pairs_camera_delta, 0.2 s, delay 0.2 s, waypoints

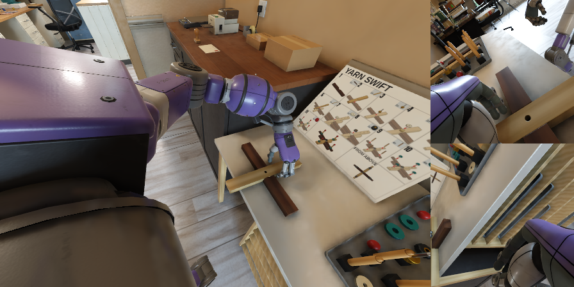R 78 395 306, -30 -61 73, 74 34 58, 4, tips 15 37 124, 21 56 126, 4 57 126, -12 57 122. L 220 84 552, -4 67 74, -36 -71 61, 49, tips 15 -15 124, 23 -79 125, 6 -79 125, -10 -40 63. Base. Head 59 48. Camera 507, 0 -66 -75

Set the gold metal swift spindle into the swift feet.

R: position x=+0 y=+0 z=+0 rotation rx=+0.2 ry=-0.1 rz=-0.6 index index_x=+0 index_y=+0 index_z=+0 middle middle_x=+0 middle_y=+0 middle_z=-1 ring ring_x=+0 ring_y=+1 ring_z=+0 | L: position x=+0 y=-11 z=-13 rotation rx=+0.3 ry=+1.5 rz=-1.3 grip=-1 thumb thumb_x=+0 thumb_y=-1 thumb_z=+0 index index_x=+0 index_y=+0 index_z=+0 middle middle_x=+0 middle_y=+0 middle_z=+0 ring ring_x=+0 ring_y=+0 ring_z=+2 | base forward=+0 left=+0 turn_left=+0.0
